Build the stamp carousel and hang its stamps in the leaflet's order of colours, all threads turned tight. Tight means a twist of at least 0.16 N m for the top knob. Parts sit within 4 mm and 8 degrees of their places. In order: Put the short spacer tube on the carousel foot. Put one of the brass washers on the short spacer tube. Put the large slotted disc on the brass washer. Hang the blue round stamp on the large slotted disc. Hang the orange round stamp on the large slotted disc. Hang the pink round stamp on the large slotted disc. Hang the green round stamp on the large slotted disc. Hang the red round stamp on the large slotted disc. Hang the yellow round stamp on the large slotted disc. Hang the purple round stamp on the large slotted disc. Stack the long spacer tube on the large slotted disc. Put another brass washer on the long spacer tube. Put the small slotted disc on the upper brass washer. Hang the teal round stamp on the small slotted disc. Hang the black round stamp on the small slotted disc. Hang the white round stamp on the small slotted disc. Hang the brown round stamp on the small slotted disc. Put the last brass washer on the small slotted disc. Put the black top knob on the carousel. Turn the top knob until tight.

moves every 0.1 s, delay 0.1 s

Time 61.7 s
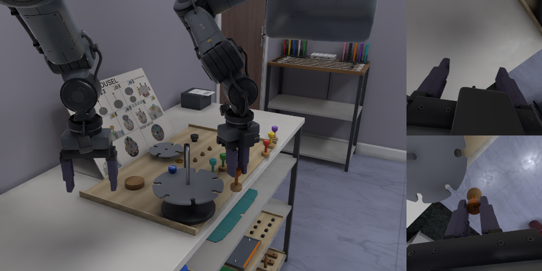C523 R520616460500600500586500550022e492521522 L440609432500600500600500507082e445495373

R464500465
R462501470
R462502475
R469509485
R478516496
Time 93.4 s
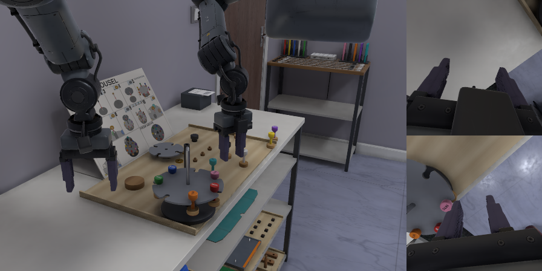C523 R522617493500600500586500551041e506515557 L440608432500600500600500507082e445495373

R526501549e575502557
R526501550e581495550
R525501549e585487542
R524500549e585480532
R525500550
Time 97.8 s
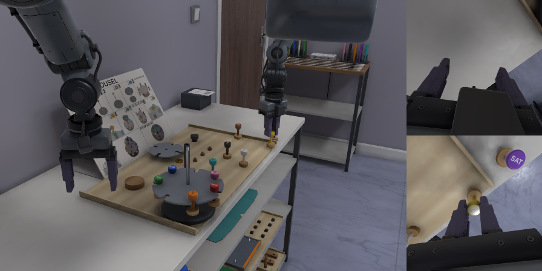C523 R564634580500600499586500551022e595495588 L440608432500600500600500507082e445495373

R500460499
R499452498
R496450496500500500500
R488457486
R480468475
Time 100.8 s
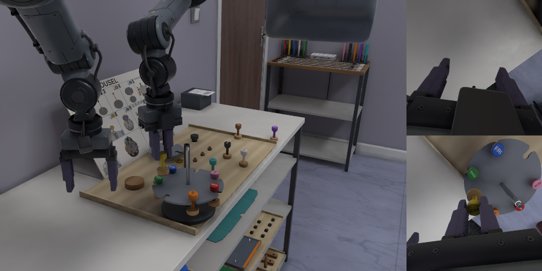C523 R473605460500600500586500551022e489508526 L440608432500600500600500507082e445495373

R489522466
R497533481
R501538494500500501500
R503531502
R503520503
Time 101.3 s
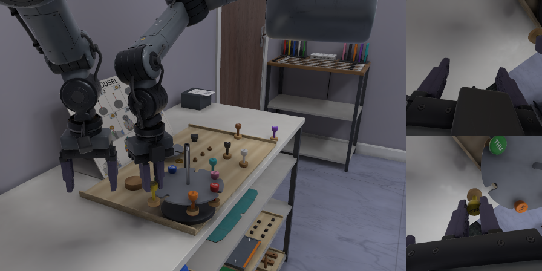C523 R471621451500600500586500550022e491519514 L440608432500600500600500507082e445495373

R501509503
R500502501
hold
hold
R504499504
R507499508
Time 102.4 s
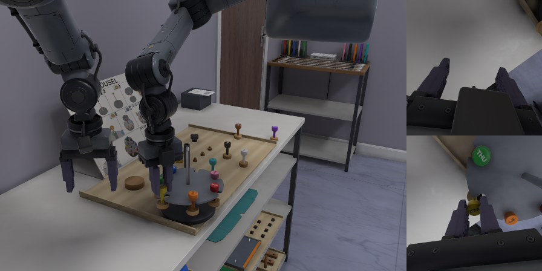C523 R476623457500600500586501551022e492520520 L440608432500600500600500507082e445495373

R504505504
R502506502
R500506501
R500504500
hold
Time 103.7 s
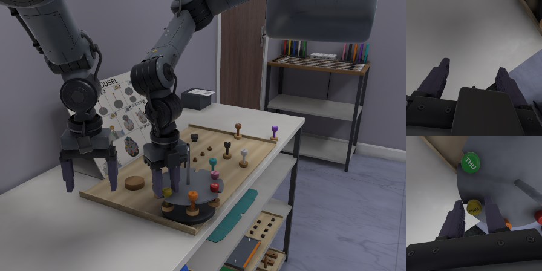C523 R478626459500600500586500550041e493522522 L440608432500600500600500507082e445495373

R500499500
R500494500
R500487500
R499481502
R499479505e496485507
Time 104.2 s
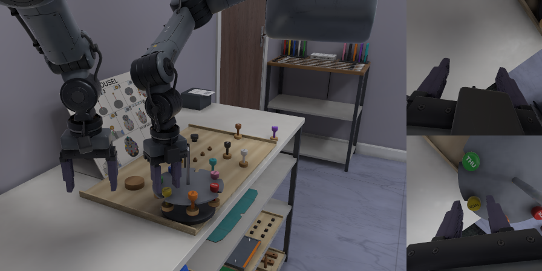C523 R478621459500600500586500550041e492519524 L440608432500600500600500507082e445495373

R498486516
R498495528
R498499541
R498500549
R501500553
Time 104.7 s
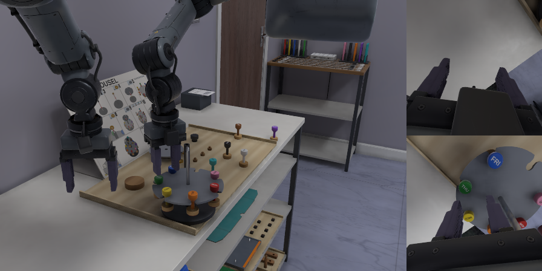C523 R477617473500600500586500550041e494515534 L440608432500600500600500507082e445495373

R507500552
R515500550e522490542
R522500548e525489541
R529500544e529491539
R534501541
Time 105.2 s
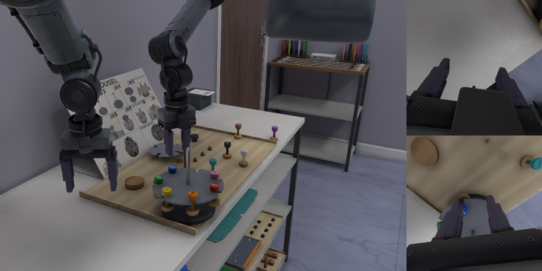C523 R484617501500600500586500550041e505510558 L440608432500600500600500507082e445495373

R535501540
R535500540
R536500540
R536500540e545490529
R536500539e552493527
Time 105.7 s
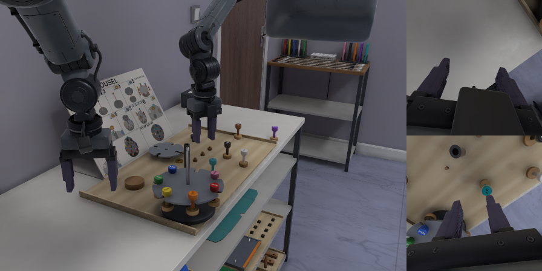C523 R504617523500600500586500550041e527506578 L440608432500600500600500507082e445495373

R535500540e559495524
R535501540e560492520
R535501539e561493514
R535500540e565493509
R536500540
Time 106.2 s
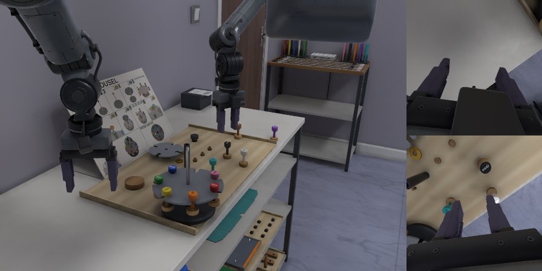C523 R523617545500600500586500551041e558502590 L440608432500600500600500507082e445495373

R536500540
R535500540
R535500540
R535500540
R535500540
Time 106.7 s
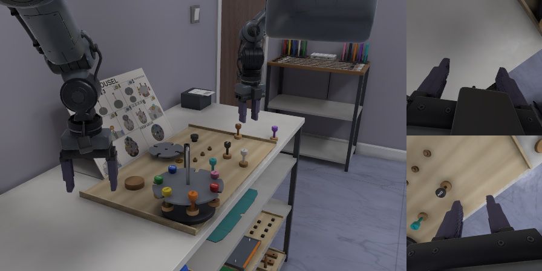C523 R542617568500600500586500551041e589495590 L440608432500600500600500507082e445495373

R535500539
R535500540
R535501540e526492488
R535505539e518495491
R532510536e508498495
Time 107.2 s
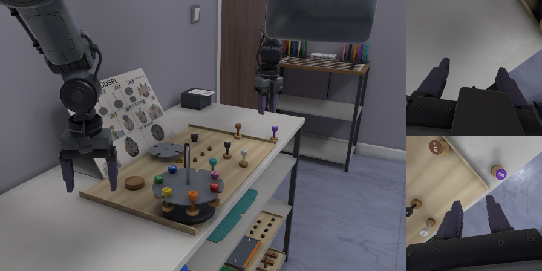C523 R564618592500600500586500551041e608489583 L440609432500600500600500507082e445496373

R523520527e491502505
R514528517e478506511
R507526508e477508510
R502518502
R500508500
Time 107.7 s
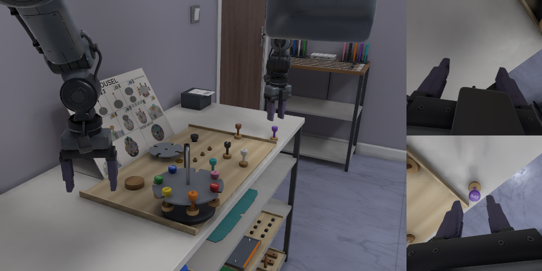C523 R571629601500600500586500551041e601491586 L440608432500600500600500507082e445495373

hold
hold
R500500500
R500501500
R500504500
R500509500
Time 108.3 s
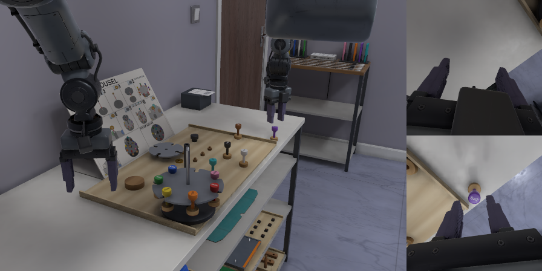C523 R571631600500600500586500550041e600492587 L440608432500600500600500507082e445495373

R499514501
R500517501
R500516500
R500511499
R500506500
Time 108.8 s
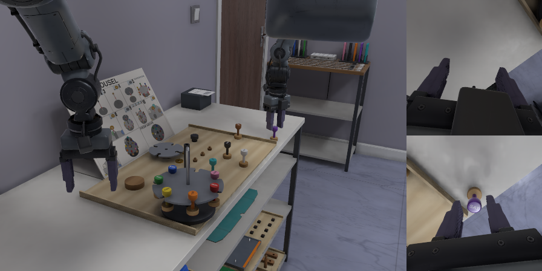C523 R571638601500600500586500551041e593496588 L440608432500600500600500507082e445495373

hold
hold
hold
R500500500500500500460
hold
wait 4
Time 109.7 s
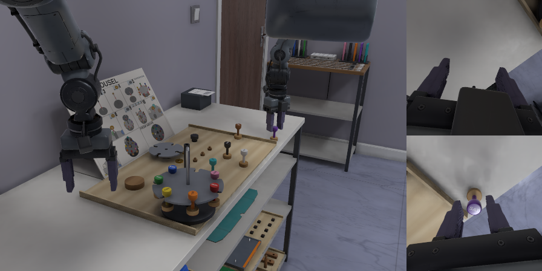C523 R571639601500600500586500550026e591497589 L440608432500600500600500507082e445495373

hold
hold
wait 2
R500493500
R500484500
R500471500
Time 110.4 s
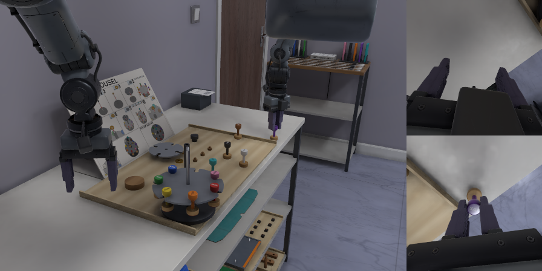C523 R571637601500600500586500550022e592497589 L440608432500600500600500507082e445495373

R498461498
R492460489
R484466478
R475478467
R469488460
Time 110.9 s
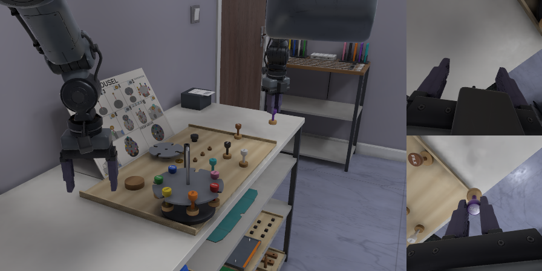C523 R566618594500600500586500550022e607487583 L440609432500600500600500507082e445495373

R467495456
R467498455
R466500454
R467501455
R467500456
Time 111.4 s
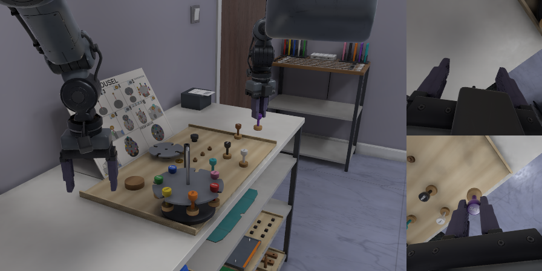C523 R548616570500600500586500550022e599491587 L440608432500600500600500507082e445495373

R467500456
R467500455
R467500455
R467500455
R467500456
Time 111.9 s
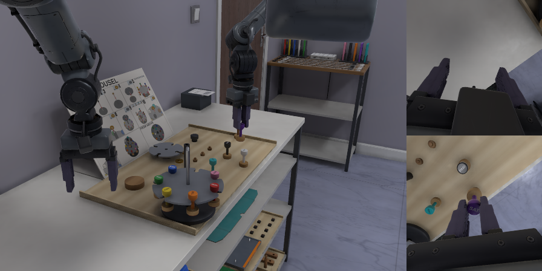C523 R529616543500600500586500550022e570505590 L440608432500600500600500507082e445495373

R467500456500500499500e438522489
R466500456e436521483
R466500456e440520478
R467500455e443518473
R468500456e446515469
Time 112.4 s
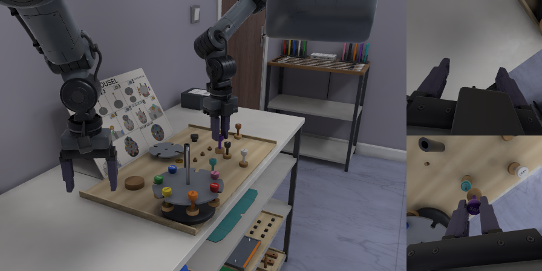C523 R512616521500600500586500550022e543515583 L440608432500600500600500507082e445495373

R469502458
R474508465
R482514475
R491516487
R497515496500500501500
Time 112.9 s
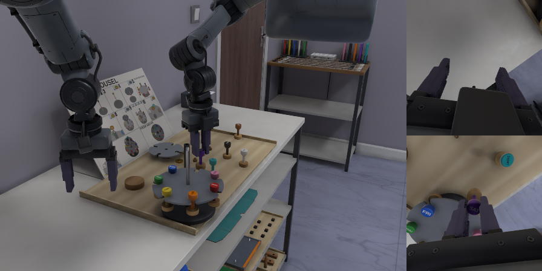C523 R498621502501600500586499550022e521523567 L440608432500600500600500507082e445495373

R500509500
hold
R500500501
hold
R500500500
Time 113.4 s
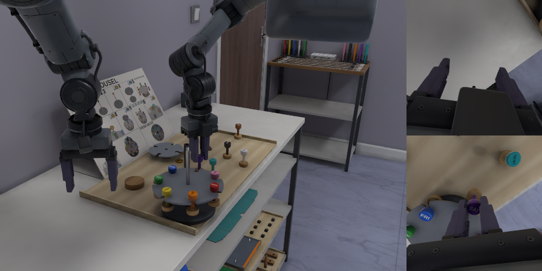C523 R498624502500600500586500550022e521525566 L440608432500600500600500507082e445495373

R499499495
R498498490
R497499488
R496500487
R496500486
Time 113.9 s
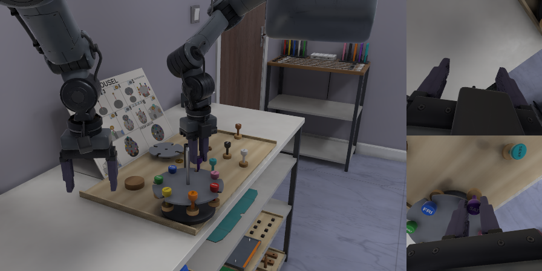C523 R497623498500600500586500550022e518526563 L440608432500600500600500507082e445495373

R497500487
R498503491
R498505494
R499506498
R500506500
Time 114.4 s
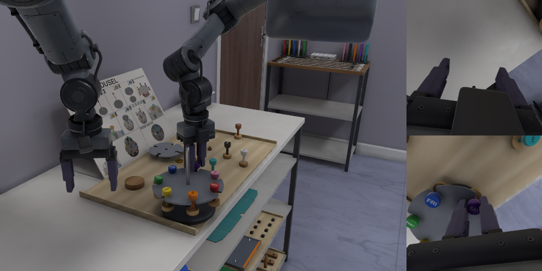C523 R496625492500600500586500550022e515529558 L440608432500600500600500507082e445495373

hold
R500501500
hold
hold
R500500500500500500519
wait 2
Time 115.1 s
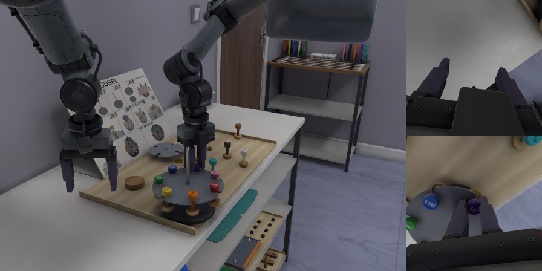C523 R496626492500600500586500550022e515529558 L440608432500600500600500507082e445495373

hold
hold
hold
R500496500
R500490500
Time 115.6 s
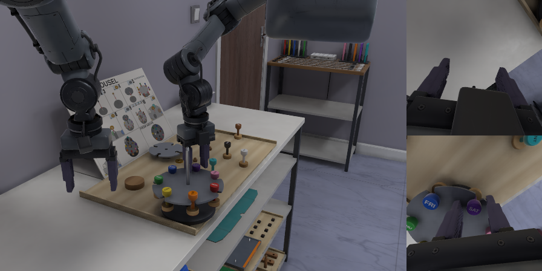C523 R496626492500600500586500550041e515529558 L440608432500600500600500507082e445495373

R499485502500500500496
R499484504
R498486513
R495489526e508483519
R493493539e516482525
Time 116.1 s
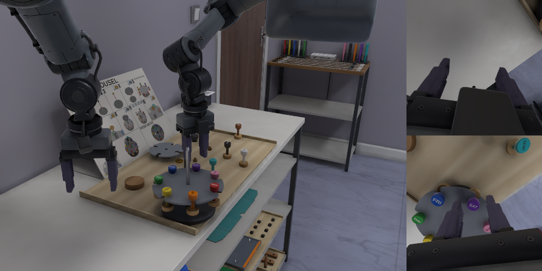C523 R495619496500600500586500551041e516525561 L440608432500600500600500507082e445495373

R491497549
R491499553
R490499554
R490502551
R492506546
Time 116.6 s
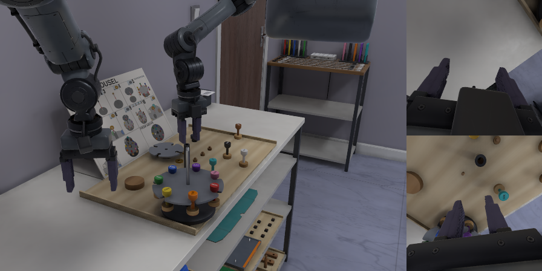C523 R489618526500600500586500550037e531515578 L440608433500600500600500507082e445495373

R494509535
R496510521
R499509509
hold
hold
